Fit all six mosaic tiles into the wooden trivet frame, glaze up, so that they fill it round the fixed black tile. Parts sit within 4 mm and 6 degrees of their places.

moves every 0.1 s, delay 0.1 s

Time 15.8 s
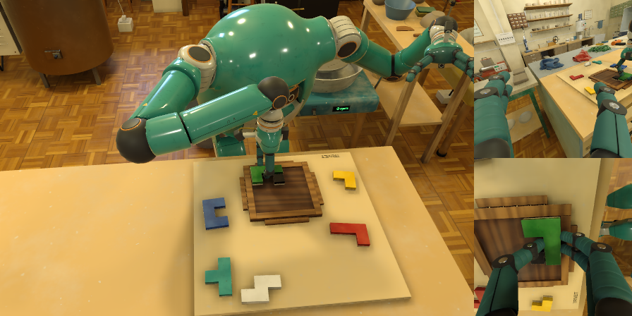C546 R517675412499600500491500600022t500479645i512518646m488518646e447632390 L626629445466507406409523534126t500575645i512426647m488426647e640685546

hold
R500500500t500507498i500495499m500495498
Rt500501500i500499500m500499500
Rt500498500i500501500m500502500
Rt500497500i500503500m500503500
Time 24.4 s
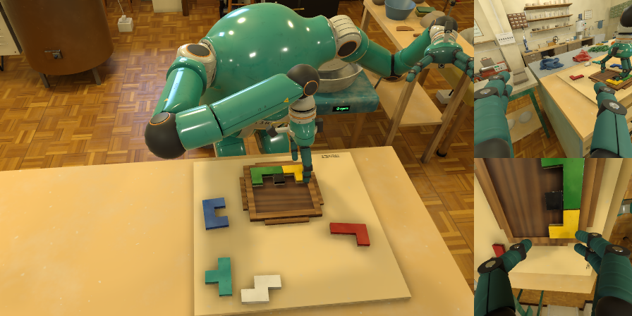C546 R539667406512599490494511599068t500457646i512542646m488542646e463626388 L626629445466507406409523534126t500575645i512426647m488426647e639685546

R520495469485503483500e487503501
R524497462488503486500e495506500
R528500457496504496500e514504498
R529502456506504506500
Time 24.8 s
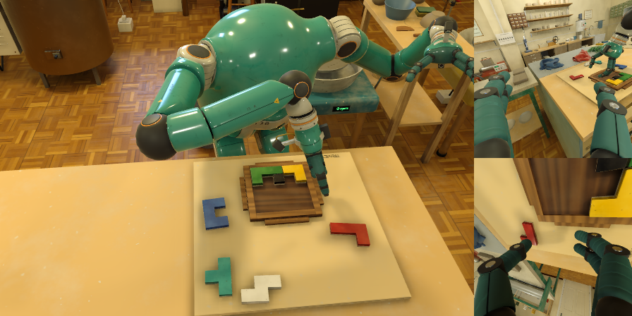C546 R549664390534588467505534594067t500457646i512541646m488541646e458627388 L626629445466507406409523534126t500575645i512426647m488426647e639685546

R526504462513503512500
R521506469516503515500
R517508475516502515500
R514510480514501513500
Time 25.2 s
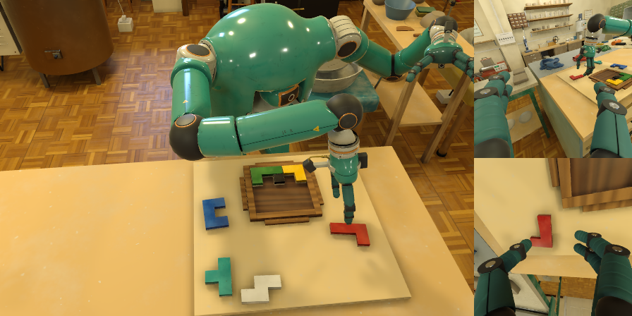C546 R559666376518597482505518598067t500457646i512541646m488541646e475627388 L626629445466507406409523534126t500575645i512426647m488426647e639685546

R510514485511501510500
R507516490507502507500
R503512495503501504500
hold
